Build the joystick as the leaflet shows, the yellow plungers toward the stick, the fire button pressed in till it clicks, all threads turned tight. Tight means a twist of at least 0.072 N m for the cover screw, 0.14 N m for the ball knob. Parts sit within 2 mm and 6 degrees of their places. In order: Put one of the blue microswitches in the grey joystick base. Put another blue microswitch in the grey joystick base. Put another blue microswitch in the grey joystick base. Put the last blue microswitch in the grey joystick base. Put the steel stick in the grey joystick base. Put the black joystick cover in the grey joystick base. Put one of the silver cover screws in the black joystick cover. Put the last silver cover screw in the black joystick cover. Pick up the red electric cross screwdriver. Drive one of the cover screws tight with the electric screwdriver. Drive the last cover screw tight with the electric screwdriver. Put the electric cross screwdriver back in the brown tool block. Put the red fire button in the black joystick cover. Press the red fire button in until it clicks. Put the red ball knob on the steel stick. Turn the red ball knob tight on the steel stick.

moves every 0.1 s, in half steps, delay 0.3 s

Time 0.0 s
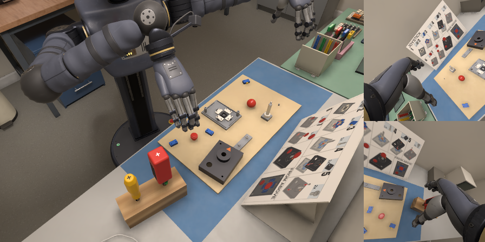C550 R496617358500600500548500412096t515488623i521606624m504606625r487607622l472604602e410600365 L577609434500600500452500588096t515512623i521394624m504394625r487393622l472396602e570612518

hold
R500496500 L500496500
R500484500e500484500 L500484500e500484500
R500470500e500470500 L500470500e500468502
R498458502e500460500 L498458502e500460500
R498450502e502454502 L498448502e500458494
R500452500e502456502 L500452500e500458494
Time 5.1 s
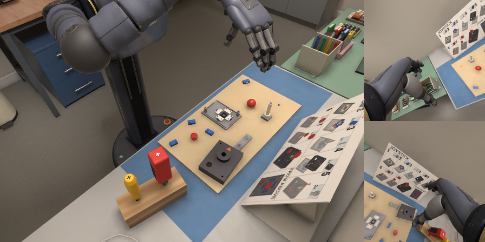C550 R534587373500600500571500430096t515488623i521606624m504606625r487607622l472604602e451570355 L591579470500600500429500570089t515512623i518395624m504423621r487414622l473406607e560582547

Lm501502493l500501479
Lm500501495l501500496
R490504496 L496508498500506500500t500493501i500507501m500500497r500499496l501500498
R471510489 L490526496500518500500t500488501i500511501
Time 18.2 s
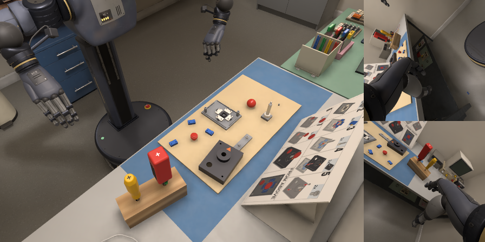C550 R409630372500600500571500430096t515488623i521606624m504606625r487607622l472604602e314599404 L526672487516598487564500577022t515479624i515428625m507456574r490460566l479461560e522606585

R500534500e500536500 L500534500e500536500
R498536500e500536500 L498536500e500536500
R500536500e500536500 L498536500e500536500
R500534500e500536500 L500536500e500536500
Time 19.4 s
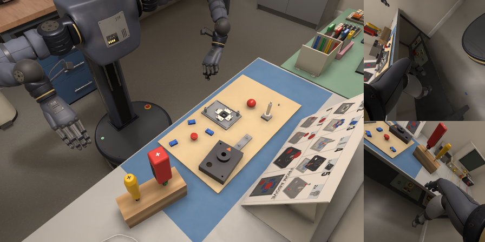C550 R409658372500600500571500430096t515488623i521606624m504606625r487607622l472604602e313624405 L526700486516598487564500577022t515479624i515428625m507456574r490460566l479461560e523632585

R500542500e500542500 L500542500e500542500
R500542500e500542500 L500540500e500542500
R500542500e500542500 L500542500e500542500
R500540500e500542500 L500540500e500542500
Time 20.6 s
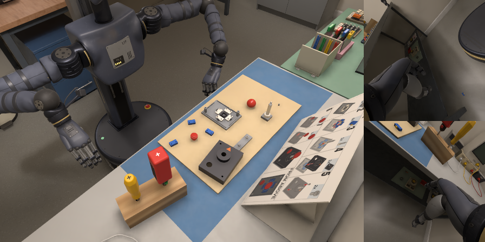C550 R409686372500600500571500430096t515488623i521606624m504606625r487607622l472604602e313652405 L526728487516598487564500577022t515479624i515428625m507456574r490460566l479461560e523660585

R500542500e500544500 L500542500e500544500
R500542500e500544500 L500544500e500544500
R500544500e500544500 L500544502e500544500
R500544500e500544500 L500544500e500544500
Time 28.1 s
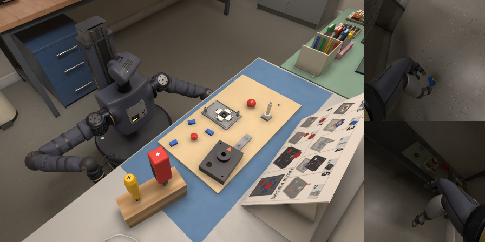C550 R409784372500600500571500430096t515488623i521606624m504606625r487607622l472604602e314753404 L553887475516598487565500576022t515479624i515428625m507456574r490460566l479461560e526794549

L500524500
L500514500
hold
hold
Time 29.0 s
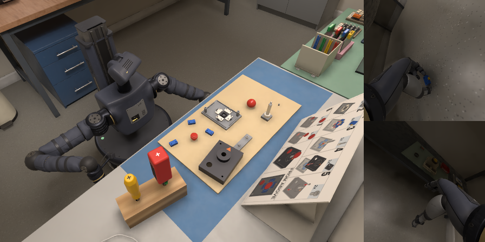C550 R409784372500600500571500430096t515488623i521606624m504606625r487607622l472604602e314753404 L553893475516598487564500577021t515478624i515429625m507456574r490460566l479461560e524797545

Lt502482495i502515496m500500497r500500497
Lt502485496i502514496m500500497l500500498
Lt502483495i502516495m500500497r500500497l500500498
Lm500500497l500500498
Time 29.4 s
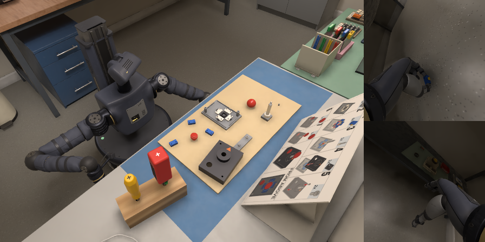C550 R409784372500600500571500430096t515488623i521606624m504606625r487607622l472604602e314753404 L553893474516598487564500577012t515472623i516434624m507456570r490460563l479460556e524797545

L500496500t502481495i502518495m500500497r500499497l500499498
L500486500m500500497l500499498
L502468500t501487497i501512497r500499498l500499498
L500452500t500493498i501507498m500499498r500499498
L496436504l500499499
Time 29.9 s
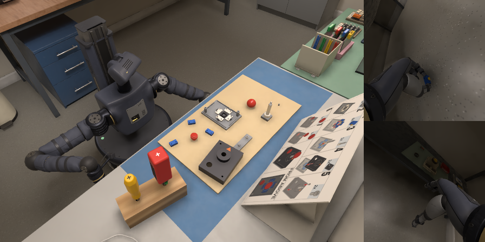C550 R409784372500600500571500430096t515488623i521606624m504606625r487607622l472604602e314753404 L553893474516598487564500577012t515472624i516435624m507456566r490460559l479460553e524797545

L490424505r499499499e520446543
L477418511r499498499e518440549
L465416516e511442557
L459416518t501491498i501509498r500499500e505444556
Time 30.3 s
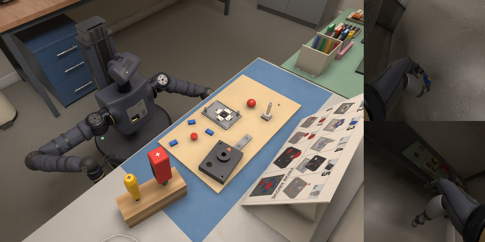C550 R409784372500600500571500430096t515488623i521606624m504606625r487607622l472604602e314753404 L553885474516598487564500577013t515472624i515434625m507456563r490459556l478459551e527791551

L457416520t501489497i502511497e499448556
L457416520t501487497i502513497e495452552
L457418520t501485496i502515496e492456550
L457416518t502483495i503517495e488460549
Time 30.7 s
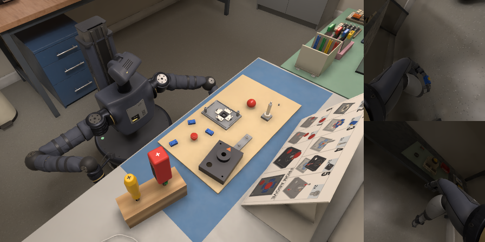C550 R409784372500600500571500430096t515488623i521606624m504606625r487607622l472604602e314753404 L547867477517598487564499577013t515472624i515434625m507455563r490457555l478458551e529777563

L457416518t502481494i503519493e486464545
L457418520e484466543
L459422520t502480494i502520493
L467436514
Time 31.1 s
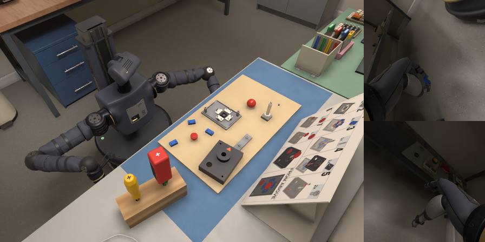C550 R409784372500600500571500430096t515488623i521606624m504606625r487607622l472604602e314753404 L537848481517598487564500577012t514472624i515434625m507455563r490457556l478458551e527767575

L477454511
L488476505t502482495i503516495
Lt501489498i502510498
Lt501491498i502508498
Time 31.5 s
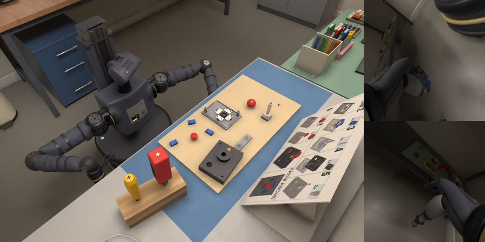C550 R409784372500600500571500430096t515488623i521606624m504606625r487607622l472604602e314753404 L527828486517598487564500577012t514472624i515435625m507455563r490457556l478458551e523761584

Li501508498
hold
R500496500 L500496500
R500490500e500488502 L500490500e500490500
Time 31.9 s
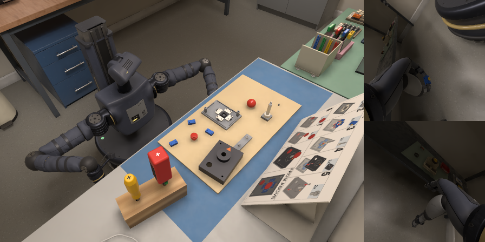C550 R409784372500600500571500430096t515488623i521606624m504606625r487607622l472604602e314753404 L526825487516598487564500577013t514472624i516434625m507455563r490457556l478458551e522760585

R500484500e498480502 L500484500e500482500
R498478500e498476502 L500480500e500476498
R500472500e500472500 L500474500e500470500
R500466500e500464500 L500466500e500464500
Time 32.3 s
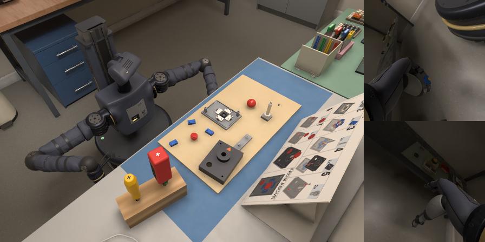C550 R409783372500600500571500430096t515488623i521606624m504606625r487607622l472604602e314752404 L526824487516598487564500577013t514472624i515434625m507455563r490457556l478458551e522759585

R500462500e500460500 L500460500e500460500
R500456500e500458500 L500454500e500458500
R500450500e502458498 L500450500e500458502
R500450500e502460498 L500450500e500458502
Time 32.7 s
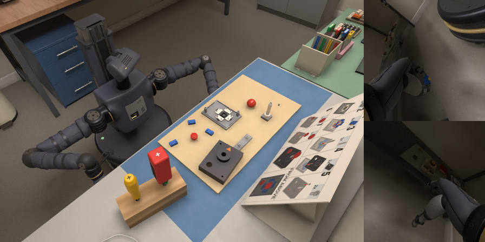C550 R409777372500600500571500430096t515488623i521606624m504606625r487607622l472604602e314746404 L526818487516598487564500577013t514472624i515434625m507455563r490457556l478458551e522753585

R500458500e500462498 L500458500e500462500
R500462500e500464500 L500464500e500462500
R500462500e500464500 L500462500e500462500
R500464500e500462500 L500462500e500464500
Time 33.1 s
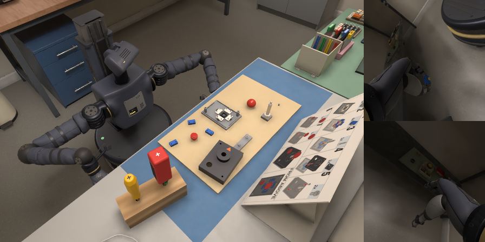C550 R409766372500600500571500430096t515488623i521606624m504606625r487607622l472604602e314736404 L526807486516598487564500577013t514472624i515434625m507455563r490457556l478458551e522743585

R500462500e500462500 L500464502e500464500
R500462500e500464500 L500464500e500462500
R500464500e500464500 L500462500e500464500
R500464500e500464500 L500464500e500464500
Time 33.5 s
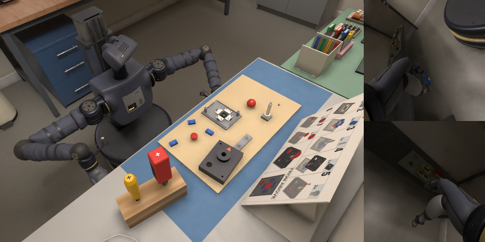C550 R409757372500600500571500430096t515488623i521606624m504606625r487607622l472604602e314728404 L526799486516598487564500577013t514472624i515434625m507455563r490457556l478458551e522735585

R500468500e498464502 L500468500e500464500
R500468500e498464502 L500466500e500464500
R498464500e500464500 L500464500e500464500
R498462502e500464500 L500462500e500464500
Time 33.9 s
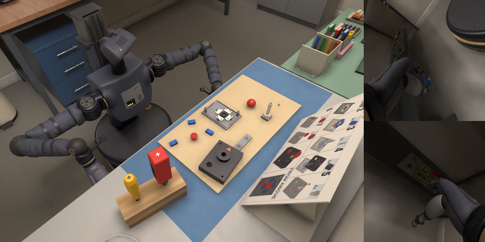C550 R409749372500600500571500430096t515488623i521606624m504606625r487607622l472604602e314720404 L526791487516598487564500577013t514472624i515434625m507455563r490457556l478458551e522727585

R500462500e500464500 L500462500e500464500
R500464500e500464500 L500466500e500464500
R500464500e500464500 L500464500e500464500
R500462500e500462500 L500462500e500464500
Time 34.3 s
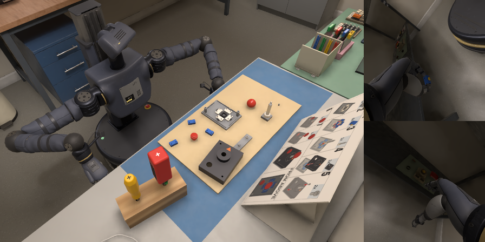C550 R408741372500600500571500430096t515488623i521606624m504606625r487607622l472604602e314712404 L526783486516598487564500577013t514472624i515434625m507455563r490457556l478458551e522719585

R500462500e500462500 L500462500e500462500
R500462500e500462500 L500462500e500462500
R500462500e500462500 L500462500e500462500
R500462500e500462500 L500462500e500462500
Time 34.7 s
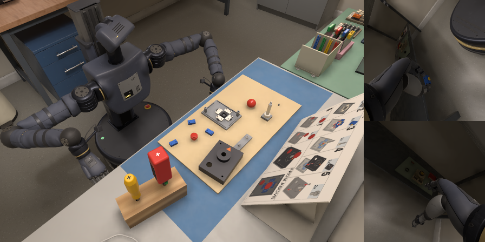C550 R408733372500600500571500430096t515488623i521606624m504606625r487607622l472604602e314704404 L526774486516598487564500577013t514472624i515434625m507455563r490457556l478458551e522711585

R500462500e500462500 L500462500e500462500
R500462500e500462500 L500462500e500462500
R500464500e500462500 L500464500e500462500
R500464500e500462500 L500464500e500462500
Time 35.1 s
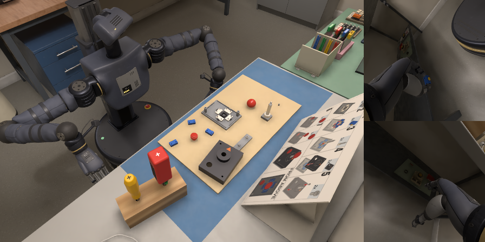C550 R409724372500600500571500430096t515488623i521606624m504606625r487607622l472604602e314695404 L526766486516598487564500577013t514472624i515434625m507455563r490457556l478458551e522702585

R500460500e500462500 L500460500e500462500
R500462500e500462500 L500460500e500462500
R500462500e500462500 L500462500e500462500
R500462502e500462500 L500462500e500462500
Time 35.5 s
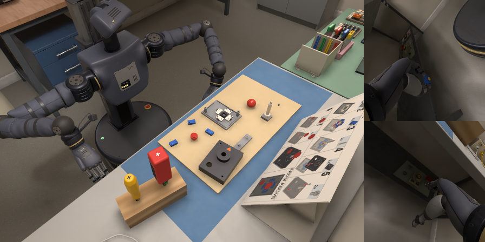C550 R409717372500600500571500430096t515488623i521606624m504606625r487607622l472604602e314687404 L526759486516598487564500577013t514472624i515434625m507455563r490457556l478458551e522693585

R500464502e500462500 L500464500e500462500
R500462500e500462500 L500462500e500462500
R500462500e500460500 L500462500e500462500
R500460500e500460500 L500458500e500460500
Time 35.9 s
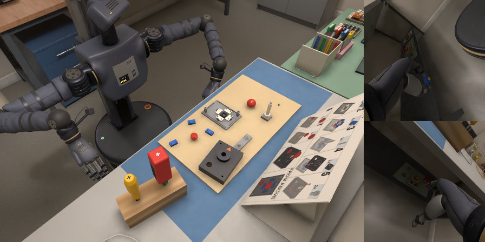C550 R409707372500600500571500430096t515488623i521606624m504606625r487607622l472604602e314678404 L526749486516598487564500577013t514472624i515434625m507455563r490457556l478458551e522685585

R500460500e500460500 L500460500e500460500
R500458500e500460500 L498460500e500460500
R500460500e500460500 L500460500e500460500
R500462500e500460500 L500460500e500460500
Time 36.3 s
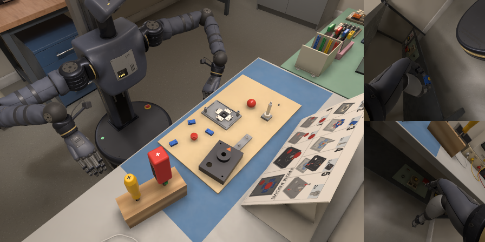C550 R409700372500600500571500430096t515488623i521606624m504606625r487607622l472604602e314669404 L526741486516598487564500577013t514472624i515434625m507455563r490457556l478458551e522676585

R500464500e498460502 L500464500e500460500
R500470500e498460502 L500470500e500462498
R500478500e498468502 L500478500e500470498
R500482500e498480502 L500484500e502480500
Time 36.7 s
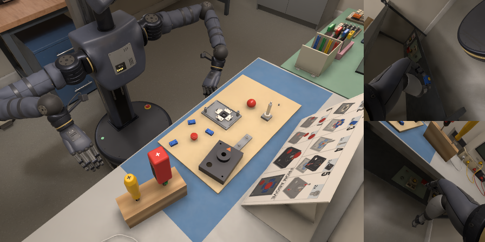C550 R409690372500600500571500430096t515488623i521606624m504606625r487607622l472604602e314660404 L526731486516598487564500577013t514472624i515434625m507455563r490457556l478458551e522667585

R500490500e500490500 L500490500e500490500
R500496500
hold
hold
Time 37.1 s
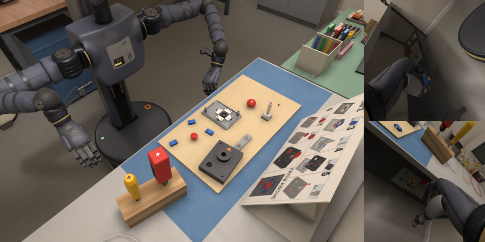C550 R409685372500600500571500430096t515488623i521606624m504606625r487607622l472604602e314653404 L526726486516598487564500577013t514472624i515434625m507455563r490457556l478458551e523661585

Lt501492498i501510497
R500492500 L500492500
R500484500e500486500 L500484500e500484500
R500476500e500472500 L500476500e500474500
R500468500e498464502 L500468500e500466500
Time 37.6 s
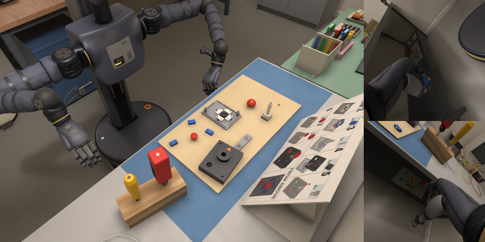C550 R409684372500600500571500430096t515488623i521606624m504606625r487607622l472604602e314653404 L526726486516598487564500577013t514472624i515434625m507455563r490457556l478458551e523660585

R500462500e500460500 L500462502e500460500
R500454500e500458500 L500454500e500456500
R500448500e502458498 L500446500e500456502
R500450500e502460498 L500450500e500458502
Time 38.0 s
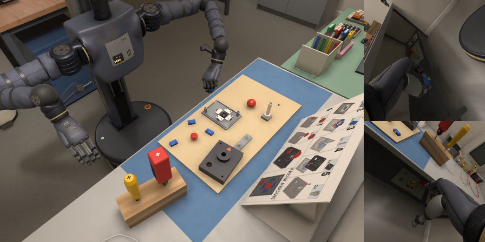C550 R409679372500600500571500430096t515488623i521606624m504606625r487607622l472604602e314648404 L526720486516598487564500577013t515473624i515435625m507455563r490457556l478458551e523655585

R500460502e500464500 L500460500e500462500
R500466500e500466500 L500466500e500466500
R498466500e500466500 L500466500e500466500
R498464500e500466500 L500466500e500466500
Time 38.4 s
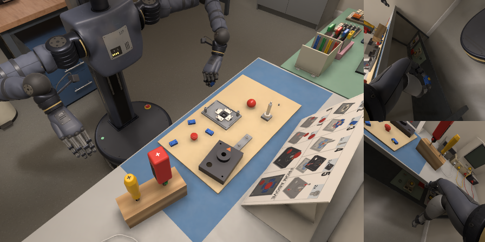C550 R409669372500600500571500430096t515488623i521606624m504606625r487607622l472604602e314639404 L526711486516598487564500577013t515473624i515435625m507455563r490457556l478458551e522645585

R500464500e500464500 L500464500e500466500
R500464500e500464500 L500464500e500464500
R500464500e500464500 L500464500e500464500
R500464500e500464500 L500464500e500464500
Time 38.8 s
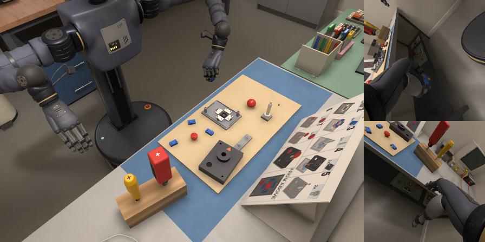C550 R408660372500600500571500430096t515488623i521606624m504606625r487607622l472604602e314631404 L526702486516598487564500577013t515473624i515435625m507455563r490457556l478458551e522638585

R500464500e500464500 L498464502e500464500
R500464500e500464500 L500462500e500464500
R500466500e500464500 L500466500e500464500
R500464500e500464500 L500464500e500464500
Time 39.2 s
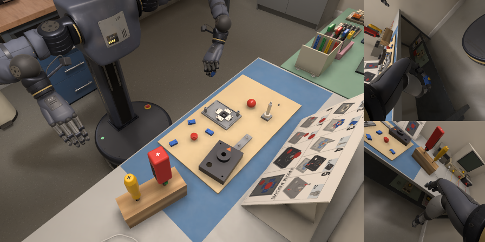C550 R409652372500600500571500430096t515488623i521606624m504606625r487607622l472604602e314623404 L526694486516598487564500577013t515473624i515435625m507455563r490457556l478458551e522630585

R500462500e500464500 L500462500e500464500
R500462500e500464500 L500464500e500464500
R500466502e500464500 L500466500e500464500
R500464500e500464500 L500464500e500464500
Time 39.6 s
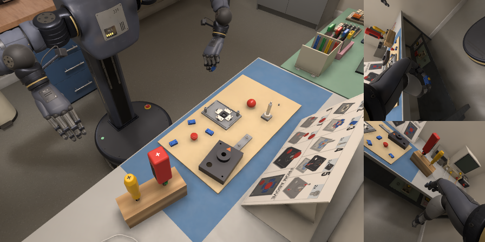C550 R409644372500600500571500430096t515488623i521606624m504606625r487607622l472604602e314615404 L526686486516598487564500577013t515473624i515435625m507455563r490457556l478458551e522622585

R500464500e500464500 L500466500e500464500
R500462500e500464500 L500462500e500464500
R500464500e500464500 L500462500e500464500
R500464500e500464500 L500464502e500464500
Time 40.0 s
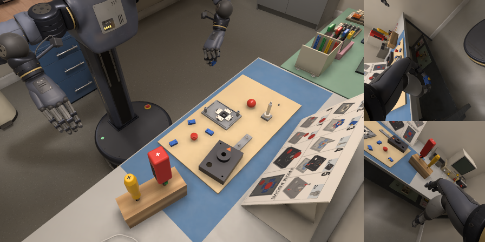C550 R409636372500600500571500430096t515488623i521606624m504606625r487607622l472604602e314607404 L526677486516598487564500577013t515473624i515435625m507455563r490457556l478458551e522614585

R500466500e500464500 L500466500e500464500
R500466500e500464500 L500464500e500464500
R500466500e500464502 L500466500e500464500
R500470500e498464502 L500470500e500466500
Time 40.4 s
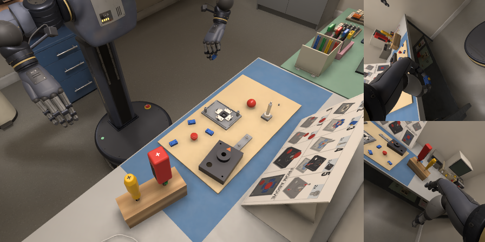C550 R409628372500600500571500430096t515488623i521606624m504606625r487607622l472604602e314599404 L526669487516598487564500577013t515473624i515435625m507455563r490457556l478458551e522605585

R498478502e498466504 L500478500e500468498
R500486500e498480502 L500488500e500480498
R500494500
L500498500
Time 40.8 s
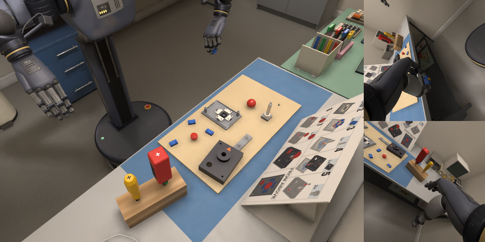C550 R409621372500600500571500430096t515488623i521606624m504606625r487607622l472604602e314591404 L526663486516598487564500577013t515473624i515435625m507455563r490457556l478458551e522598585

hold
hold
hold
B502500500
